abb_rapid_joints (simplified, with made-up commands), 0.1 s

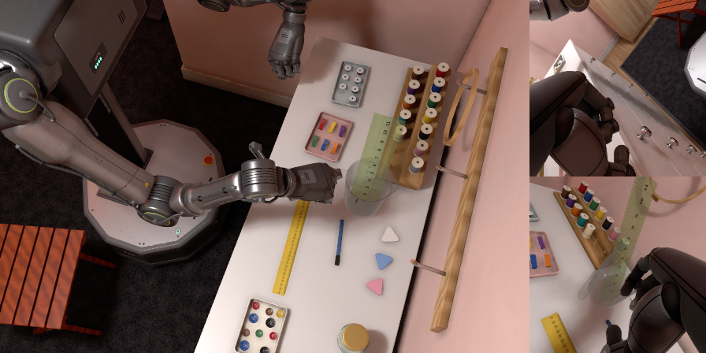R joints 34 3 103 23 -94 -17, 691 -117 990, 9 6 -99, 80 59 10, 28, tips 19 24 128, 19 87 129, 7 52 87, -12 48 78, -25 47 70. L joints 13 23 114 66 -105 -73, 494 250 898, 20 -5 -98, 18 98 -1, 0, tips 20 -27 128, 24 -39 94, 7 -52 88, -12 -48 79, -26 -46 71. Torso joints 811. Camera 793 -599 2208, -17 36 -92, 94 34 -5
T_ROB_R: MoveAbsJ [33.6,3.4,102.9,23.4,-93.8,-16.8], v10, fine, tool0;
T_ROB_R: g_MoveTo 27.8;
T_ROB_R: Set_thumb [18.9,24.0,128.1];
T_ROB_R: Set_index [19.4,87.5,129.2];
T_ROB_R: Set_middle [7.5,51.6,87.3];
T_ROB_R: Set_ring [-11.7,48.0,77.5];
T_ROB_R: Set_little [-25.4,47.0,69.8];
T_ROB_L: MoveAbsJ [13.3,23.1,113.9,66.0,-104.9,-72.8], v10, fine, tool0;
T_ROB_L: g_MoveTo 0.1;
T_ROB_L: Set_thumb [20.1,-27.5,128.1];
T_ROB_L: Set_index [23.6,-38.9,93.7];
T_ROB_L: Set_middle [7.3,-51.8,88.4];
T_ROB_L: Set_ring [-11.6,-47.7,78.7];
T_ROB_L: Set_little [-25.5,-46.4,70.6];
Set_torso [810.9];

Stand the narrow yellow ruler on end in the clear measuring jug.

T_ROB_R: MoveAbsJ [29.7,3.5,102.8,21.5,-90.3,-8.2], v200, fine, tool0;
T_ROB_R: g_MoveTo 28.5;
T_ROB_R: Set_thumb [18.9,23.4,128.2];
T_ROB_R: Set_index [19.1,87.8,129.1];
T_ROB_R: Set_middle [7.5,51.6,88.7];
T_ROB_R: Set_ring [-11.7,47.9,79.1];
T_ROB_R: Set_little [-25.3,46.2,71.2];
T_ROB_L: g_MoveTo 0.4;
T_ROB_L: Set_thumb [19.7,-28.6,128.0];
T_ROB_L: Set_index [24.0,-39.3,94.3];
T_ROB_L: Set_middle [7.2,-51.8,89.1];
T_ROB_L: Set_ring [-11.7,-47.7,79.3];
T_ROB_L: Set_little [-25.1,-46.3,70.0];
